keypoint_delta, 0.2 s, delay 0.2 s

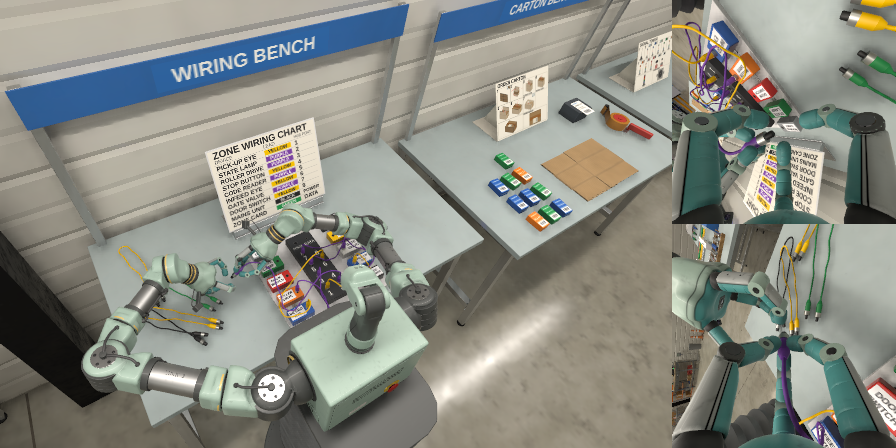R -203 1151 733, -66 62 -42, 54 79 30, 8, tips 0 -12 146, 10 6 146, -11 6 146. L -244 1182 702, 52 79 33, -71 61 -34, 37, tips 0 27 133, 23 -13 133, -23 -13 133. Base. Camera 1332, 7 77 63, 100 -9 0

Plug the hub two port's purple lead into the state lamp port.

R514478521525546533528521506t500515492i479488485m521488486 L521517482409522516498544422t500518514i515491513m485492513 B500500500
